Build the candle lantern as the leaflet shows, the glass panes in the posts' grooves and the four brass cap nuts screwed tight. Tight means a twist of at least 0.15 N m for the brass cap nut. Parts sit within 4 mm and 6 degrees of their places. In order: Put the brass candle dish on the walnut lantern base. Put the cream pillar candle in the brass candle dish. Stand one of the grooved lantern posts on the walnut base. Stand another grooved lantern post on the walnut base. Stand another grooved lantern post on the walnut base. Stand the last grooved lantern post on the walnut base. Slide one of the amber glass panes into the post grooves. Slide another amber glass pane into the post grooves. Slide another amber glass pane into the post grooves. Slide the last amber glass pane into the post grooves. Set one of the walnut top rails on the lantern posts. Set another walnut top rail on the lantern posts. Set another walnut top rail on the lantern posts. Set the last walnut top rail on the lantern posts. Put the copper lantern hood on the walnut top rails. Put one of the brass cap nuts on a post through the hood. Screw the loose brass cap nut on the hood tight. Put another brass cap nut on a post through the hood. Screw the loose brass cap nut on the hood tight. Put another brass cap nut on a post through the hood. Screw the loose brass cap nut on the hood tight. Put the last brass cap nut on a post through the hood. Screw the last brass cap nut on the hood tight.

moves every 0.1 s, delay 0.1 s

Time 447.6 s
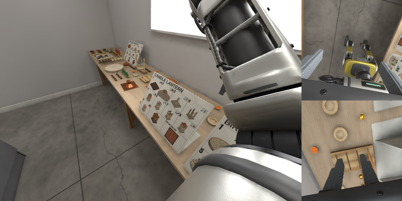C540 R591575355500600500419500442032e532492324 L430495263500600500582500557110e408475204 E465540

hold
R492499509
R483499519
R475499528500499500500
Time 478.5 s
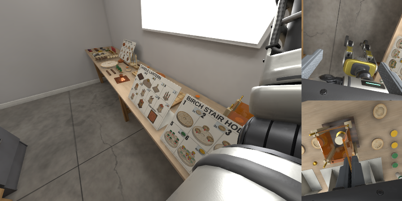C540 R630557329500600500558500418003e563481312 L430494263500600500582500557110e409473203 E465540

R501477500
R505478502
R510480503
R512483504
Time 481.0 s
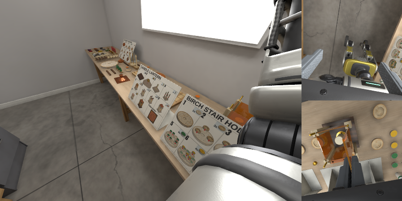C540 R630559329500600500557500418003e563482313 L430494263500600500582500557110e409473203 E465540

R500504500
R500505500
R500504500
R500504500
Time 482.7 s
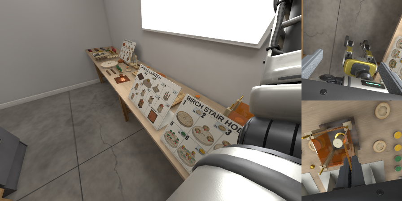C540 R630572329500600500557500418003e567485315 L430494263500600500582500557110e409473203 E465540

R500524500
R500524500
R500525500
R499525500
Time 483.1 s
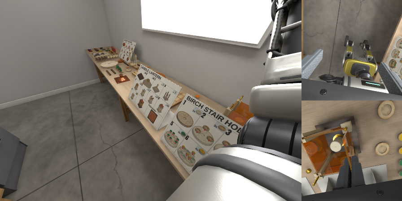C540 R630582329500600500557500418003e571489317 L430494263500600500582500557110e409473203 E465540

R500524500
R500524500
R500524500
R500522500
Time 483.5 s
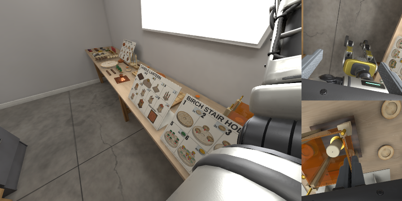C540 R630593329500600500557500418003e575494319 L430494263500600500582500557110e409473203 E465540

R500519500
R500513500
R500508500
R500503500
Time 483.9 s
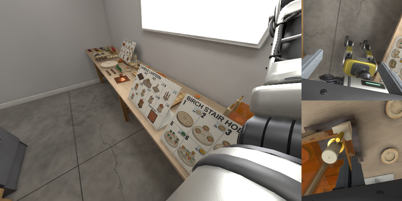C540 R630601329500600500557500418003e578497319 L430494263500600500582500557110e409473203 E465540

hold
hold
R500501500500500500533
hold
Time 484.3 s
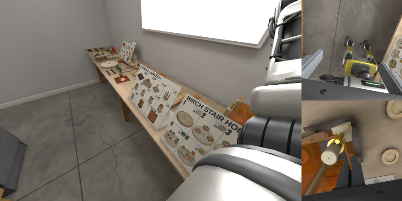C540 R630601329500600500557500418020e578497319 L430494263500600500582500557110e409473203 E465540

hold
hold
R500495500
R500487500
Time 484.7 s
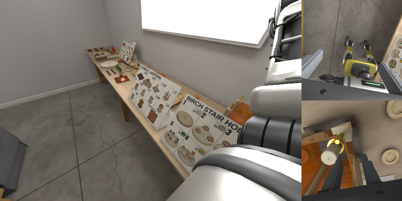C540 R630601329500600500557500418036e578497319 L430494263500600500582500557110e409473203 E465540

R499478500
R500471500
R500469500
R500471500
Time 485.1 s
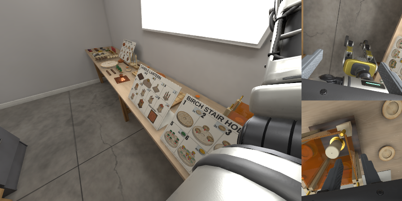C540 R630589329500600500557500418036e573492318 L430494263500600500582500557110e410473203 E465540

R500479500
R500490500
hold
hold
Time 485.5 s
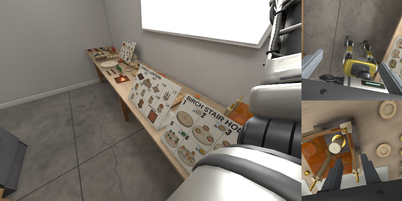C540 R630584329500600500558500418036e571489317 L430494263500600500582500557110e409473203 E465540

hold
hold
hold
R500501500
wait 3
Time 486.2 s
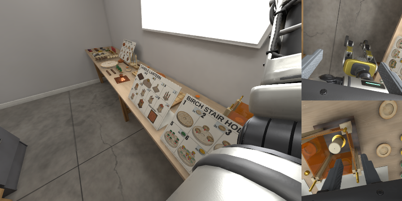C540 R630584329500600500557500418036e571490317 L430494263500600500582500557110e410473203 E465540

B501500500
B505500500
R500500500 B510500500
B516500500
B521500500
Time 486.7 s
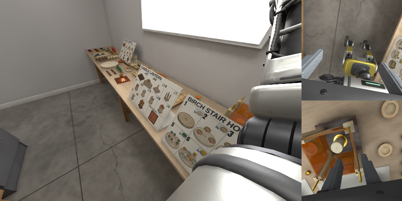C540 R630584329500600500558500418036e571490318 L430494263500600500582500557110e409473203 E465540

B527500500
B532500501
B536500501
B541500500
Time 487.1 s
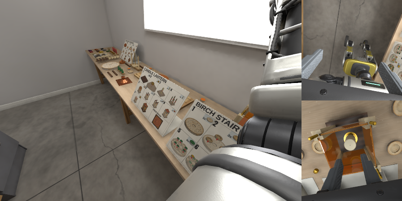C540 R630584329500600500557500418036e571490317 L430494263500600500582500557110e409473203 E465540

B545500500
B550500501
B554500501
B557500500
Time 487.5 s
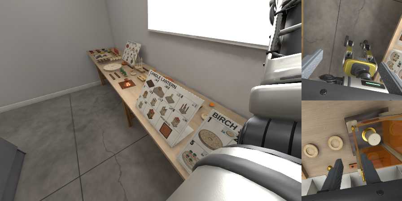C540 R630584329500600500557500418036e571490318 L430494263500600500582500557110e409473203 E465540

B560500500
B564500501
R500500500 B567500501
B569500501
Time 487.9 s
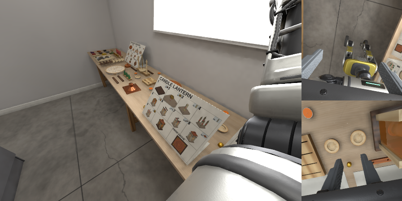C540 R630584329500600500558500418036e571490317 L430494263500600500582500557110e409473203 E465540

B570500501
B572500501
B573500500
B574500500
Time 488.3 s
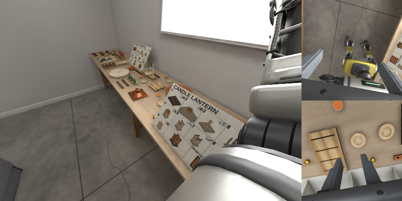C540 R630584329500600500557500418036e571490317 L430494263500600500582500557110e409473203 E465540

B575500501
B575500501
B575500501
B574500501
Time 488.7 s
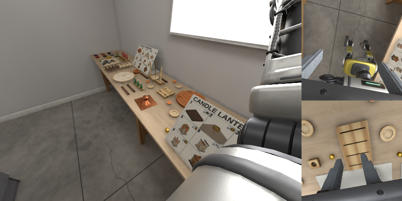C540 R630584328500600500557500418036e571490317 L430494263500600500582500557110e410473203 E465540

B572500501
B570500501
B569500500
B567500500
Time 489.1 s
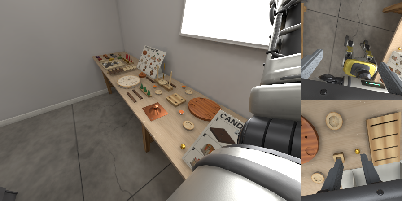C540 R630584329500600500557500418036e571490317 L430494263500600500582500557110e409473203 E465540

B564500501
B561500501
B558500501
B554500500
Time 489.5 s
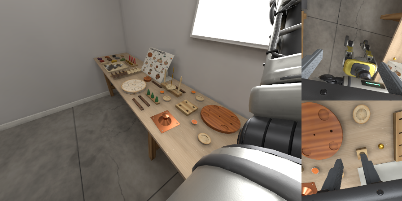C540 R630584328500600500557500418036e571490317 L430494263500600500582500557110e410473203 E465540

B550500500
B545500500
B541500501
B537500501
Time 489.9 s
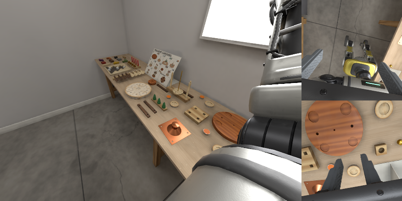C540 R630584328500600500557500418036e571490317 L430494263500600500582500557110e410473203 E465540

B532500500
B527500500
B522500500
B516500500
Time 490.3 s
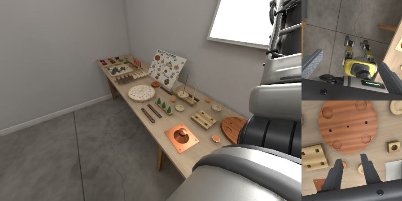C540 R630584328500600500557500418036e571490317 L430494263500600500582500557110e410473203 E465540

B511500500
hold
hold
hold
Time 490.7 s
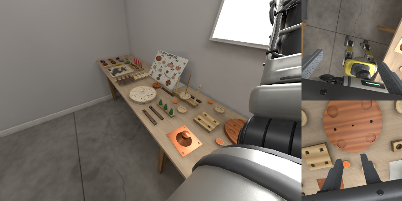C540 R630584328500600500557500418036e571490317 L430494263500600500582500557110e410473203 E465540

hold
hold
hold
hold
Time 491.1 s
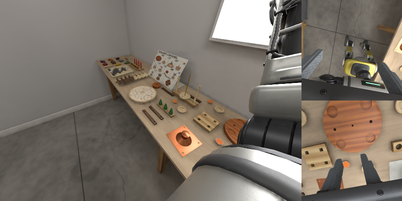C540 R630584328500600500557500418036e571490317 L430494263500600500582500557110e410473203 E465540

R498500501500501500500
R487499505500504500500
R474499510500508500500
R461499515500513500500
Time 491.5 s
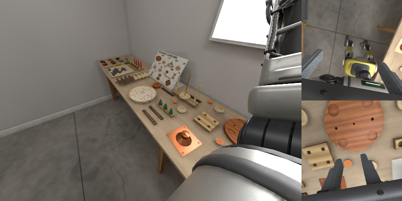C540 R625584331500600500552500415036e566488319 L430494263500600500582500557110e409473203 E465540

R453500518500516500500
R450500520500516500500
R450500520500516500500
R450500519500516501500
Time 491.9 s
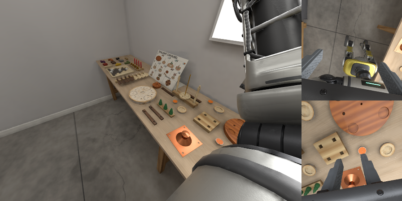C540 R604584339501600500530500405036e547487322 L430494263500600500582500557110e410473203 E465540

R450500519500517501500
R450500520500517501500
R450500520500516500500
R450500519500516500500
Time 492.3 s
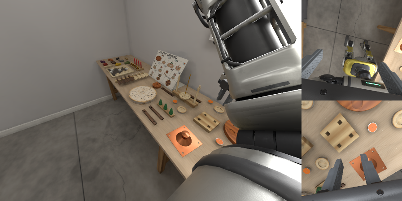C540 R582584347501600500506500400036e527490321 L430494263500600500582500557110e410473203 E465540

R450500519500517501500e461508491
R450500520500517501500e464509490
R450500520500517501500e464512489
R450500520500516500500e466514488
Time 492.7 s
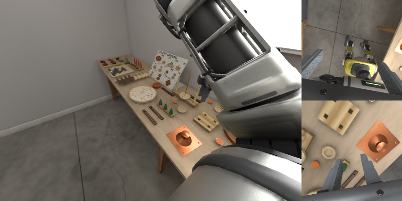C540 R560584356500600500481500402036e510495317 L430494263500600500582500557110e409473203 E465540

R450500520500516500500e470514487
R450501519500517501500
R450504520500517501500
R451510520500517500500
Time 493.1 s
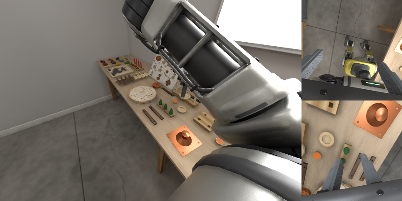C540 R539584364500600500457500409036e497501312 L430494263500600500582500557110e410473203 E465540

R453517519500517500500
R458525516501517501500
R463533514501517501500
R472542512500517500500e495527507
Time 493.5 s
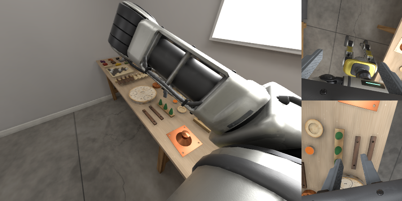C540 R520595372500600500436500423036e491513311 L430494263500600500582500557110e410473203 E465540

R479547509500516500500
R488548506501515501500
R494545503501514501500
R498535501501510500500
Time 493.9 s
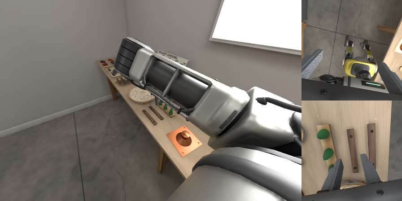C540 R513615374500600500420500440036e490526315 L430494263500600500582500557110e409474203 E465540

R500524500500505500500
R501512500500502500500
R501504500
hold
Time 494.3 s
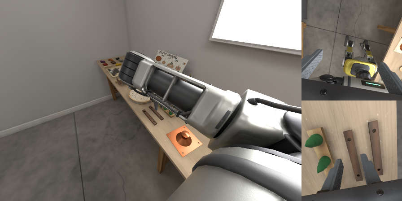C540 R513622374500600500417500444036e491530316 L430494263500600500582500557110e409474203 E465540

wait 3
R500499500
hold
R500499500
hold
hold
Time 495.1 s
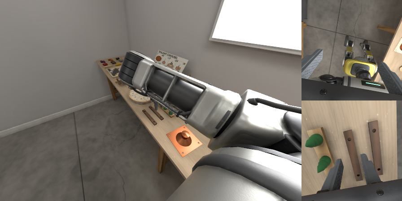C540 R513622374500600500418500443036e491530316 L430494263500600500582500557110e409474203 E465540

R495505508
R490512515
R489522515
R492530511
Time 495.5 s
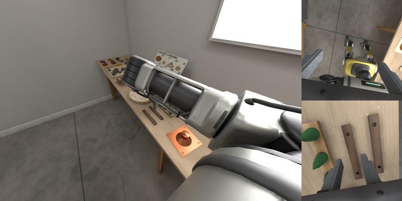C540 R510627379500600500418500443036e493536319 L430494263500600500582500557110e409473203 E465540

R496531506
R498526503
R499518501
R500512500
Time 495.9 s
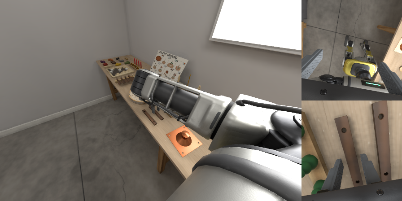C540 R509638381500600500417500444036e497545321 L430494263500600500582500557110e409473203 E465540

hold
hold
hold
R500500500501500500464
hold
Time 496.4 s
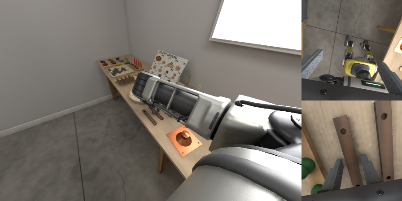C540 R509639381500600500417500444036e497545321 L430494263500600500582500557110e409474203 E465540

hold
hold
R500497500
R500491500
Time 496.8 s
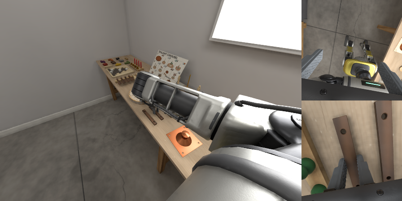C540 R509639380500600501417501444022e497545321 L430494263500600500582500557110e409474203 E465540

R500483500
R500475500
R500465500
R500455500e493468495
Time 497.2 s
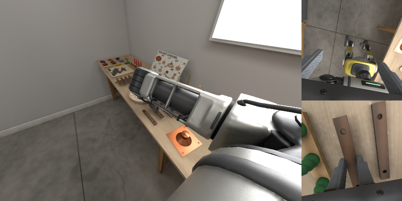C540 R509631380500600501417500444022e494538319 L430494263500600500582500557110e409473203 E465540

R500449500499500500500
R500447499
R502447499
R505448498
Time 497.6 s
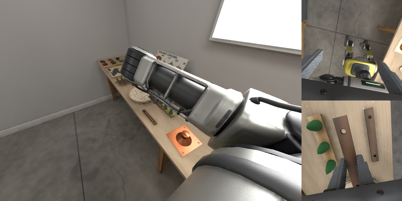C540 R509608380500600501417500444022e491523316 L430494263500600500582500557110e410473203 E465540

R511449496
R518451494
R526457491e506470494
R534464487
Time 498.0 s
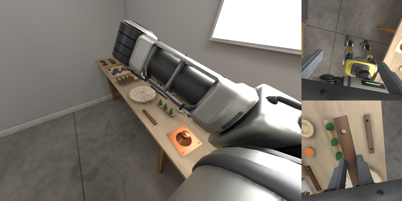C540 R515587378500600500418500443022e492511312 L430494263500600500582500557110e410473203 E465540

R541472485
R545480483
R547488483500499500500
R549494482
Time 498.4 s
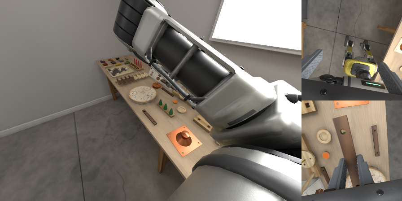C540 R533576372500600500418500443022e497502312 L430494263500600500582500557110e409474203 E465540

R550498482e520487508
R550500482
R550500481
R550500481
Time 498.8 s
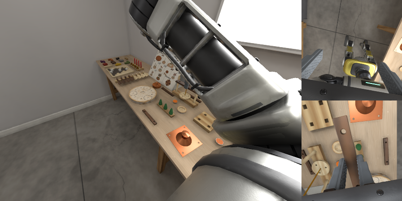C540 R555574364499600501418500443022e507497317 L430494263500600500582500557110e410473203 E465540

R549500482
R549500482e532491512
R550500481
R550500481
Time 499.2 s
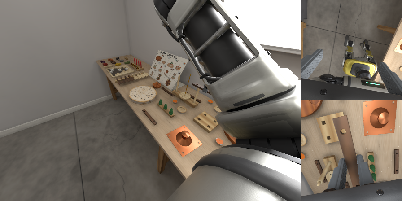C540 R576575356499600500418500443022e520494322 L430494263500600500582500557110e409473203 E465540

R550500482
R550499482
R549500482
R549500482e542499503
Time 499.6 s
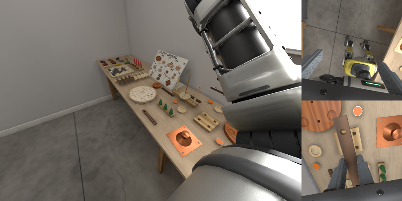C540 R598575348499600500418500443022e537493326 L430494263500600500582500557110e409474203 E465540

R550500482e544499500
R550500481
R547500482
R542500484
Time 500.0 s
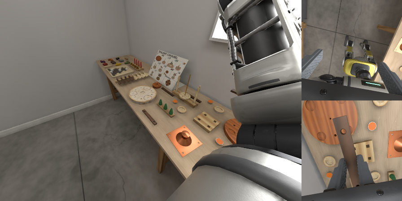C540 R619575340499600500418500443022e556494326 L430494263500600500582500557110e409473203 E465540

R530500489
R514500495
hold
hold
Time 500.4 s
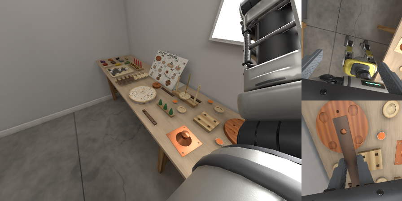C540 R630575336500600500418500443022e563496325 L430494263500600500582500557110e409473203 E465540

hold
hold
R500500500
B497500500
B492500500
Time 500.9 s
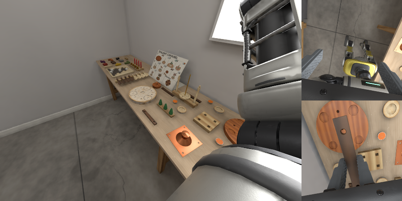C540 R630575336500600500418500443022e563496325 L430494263500600500582500557110e410473203 E465540

B487500500
B481500500
B476500500
B471500500
